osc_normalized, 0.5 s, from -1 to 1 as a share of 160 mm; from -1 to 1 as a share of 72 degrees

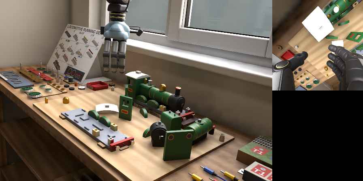R 705 220 162, -1 -3 -100, -51 -86 3, 66, tips 0 -45 176, 30 43 178, 0 45 178, -30 44 178. Camera 260 -745 397, 47 83 -30, 88 -47 7

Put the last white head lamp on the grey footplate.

[0.139, 0.372, -0.014, -0.004, 0.003, 0.103, 0.36, 0.000, 0.056, 0.001, 0.000, -0.053, 0.001, 0.000, -0.053, -0.001, 0.000, -0.055, 0.001]
